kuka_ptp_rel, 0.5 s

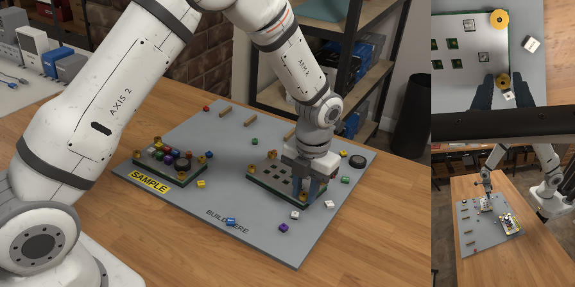R joints 19 39 105 1 36 -17, 563 -167 900, 1 1 -100, -4 -100 -1, 27. Torso joints 539. Base. Camera -94 -450 1508, 64 52 -57, 63 -78 0

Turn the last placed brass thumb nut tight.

PTP_REL {A1 -0.11, A2 0.16, A3 -0.40, A4 -0.48, A5 0.83, A6 -59.89}
